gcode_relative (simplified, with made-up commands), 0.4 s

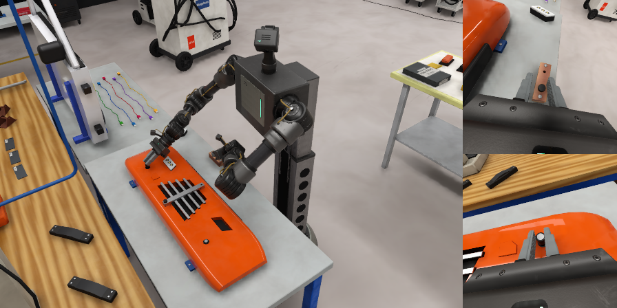R 616 -223 106, 83 11 -55, 13 -99 0, 18. L 264 -157 67, 15 -79 -60, -98 -18 -2, 30. Base. Camera 850 1315 1344, -32 -71 -63, -89 45 -4

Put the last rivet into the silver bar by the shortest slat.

T1 G91 G1 X0.0 Y0.0 Z0.0 A0.0 B0.0 C0.0 S0.0
T2 G91 G1 X-8.2 Y-1.0 Z-2.2 A-0.2 B0.1 C-1.8 S29.8
